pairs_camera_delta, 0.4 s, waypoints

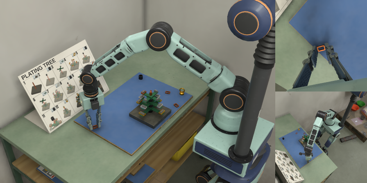R -200 151 1623, 0 79 61, 90 -26 34, 25. Base. Camera 1156, 0 -79 -61

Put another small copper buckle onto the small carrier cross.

position x=+49 y=-54 z=-24 rotation rx=+0.2 ry=+11.6 rz=+9.0 grip=-6 | base forward=+0 left=+0 turn_left=+0.0
